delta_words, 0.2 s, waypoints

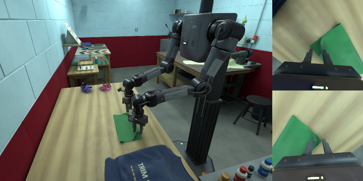R -53 618 985, 0 100 0, 49 0 87, 33. L 10 617 733, 0 100 0, -88 0 48, 33. Base. Camera 1463, 0 42 91, 100 0 0

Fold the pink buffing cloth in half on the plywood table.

R up 25 L left 1 up 24 tipaway 0 B500500500
